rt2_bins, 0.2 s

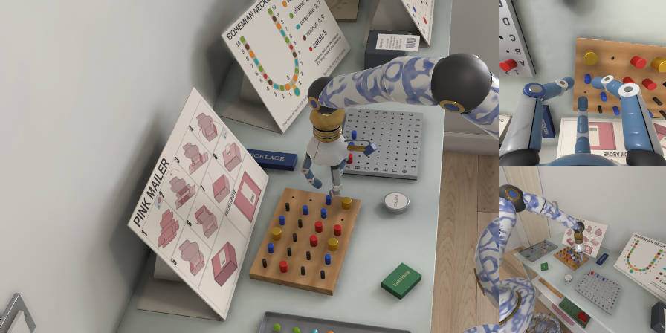R 490 -225 892, 0 -2 -100, 74 67 -1, 31, tips 0 -24 147, 21 12 146, -20 12 146. Camera 641 924 2017, 1 -74 -67, -99 7 -10

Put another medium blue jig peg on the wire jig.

0 130 133 121 128 127 128 199 128 128 128 128 128 128 128 128 128
